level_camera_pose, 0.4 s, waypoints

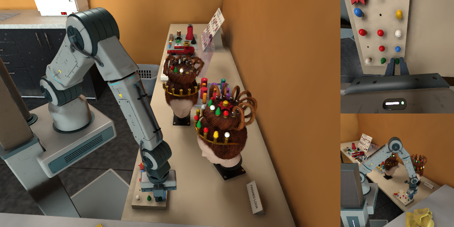R -51 691 420, 0 100 0, 100 0 6, 13. Base. Camera 674, -1 61 79, 100 2 0
R487673355500600500600500506013 B500500500

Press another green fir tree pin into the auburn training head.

R487643365500600500600500494000
